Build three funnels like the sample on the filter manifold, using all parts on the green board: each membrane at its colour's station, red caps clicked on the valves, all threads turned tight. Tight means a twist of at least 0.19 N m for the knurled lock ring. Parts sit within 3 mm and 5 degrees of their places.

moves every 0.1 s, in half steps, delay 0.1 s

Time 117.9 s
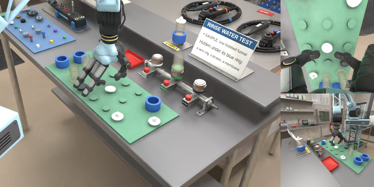C537 R476681505499600500420499440041t500467658i530623658m500531661r470625657e473519436

R500514500493500499500
R501526502485500501500
R500538504480500501500
R502536504482502500500
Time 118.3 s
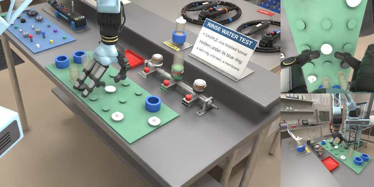C537 R476684505498600493420495440041t500467658i530623658m500531661r470625657e473522439

R498526501
R498516501496500500500t500503500m500498500
R500508500t500506500m500494500
Rt500509500m500491500
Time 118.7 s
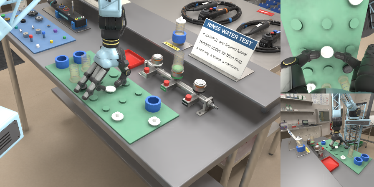C537 R476689505498599487420490441039t500468658i530623658m500530660r470625657e474528445

Rt500510500m500489500
Rt500500499i500500499m500497498r500499501
Rt500501497i500497503m500495496r500495504
R497504499i500493505r500493506
